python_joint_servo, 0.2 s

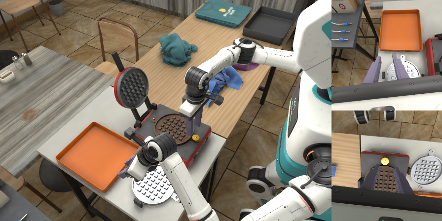R joints 95 -2 -79 70 -89 102 88, 463 64 957, 0 0 -100, 26 97 0, 47. L joints 62 47 -36 96 -126 93 27, 620 331 982, 57 -1 -82, -2 -100 0, 36. Torso joints 300. Base. Camera 298 689 1770, 27 -61 -74, -93 -37 -4
right.servo_j([1.657, -0.036, -1.386, 1.229, -1.553, 1.773, 1.540])
right.gripper.move(0.047)
left.servo_j([1.084, 0.826, -0.625, 1.671, -2.205, 1.615, 0.471])
left.gripper.move(0.036)
torso.move(0.300)
base.move(0.000, 0.000, 0.000)

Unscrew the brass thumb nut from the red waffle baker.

right.servo_j([1.636, -0.017, -1.402, 1.272, -1.560, 1.754, 1.899])
